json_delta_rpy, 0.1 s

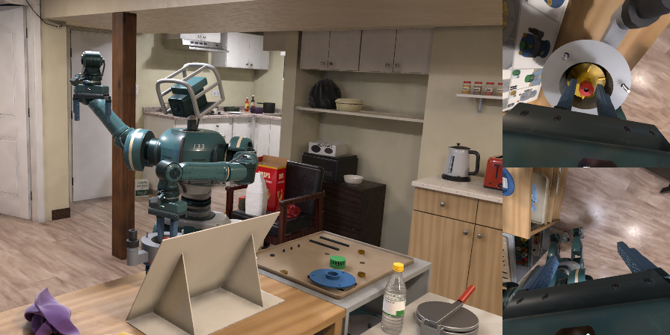R 297 -292 467, 0 0 -100, 0 -100 0, 110. L 603 119 154, 0 -1 -100, -30 -95 1, 35. Base. Camera 1984 637 652, -97 -19 -18, -20 98 5

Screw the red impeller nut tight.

{"left": {"position": {"x": 0.0, "y": 0.3, "z": 0.2}, "rotation": {"roll": 0.1, "pitch": -0.2, "yaw": 11.0}}}
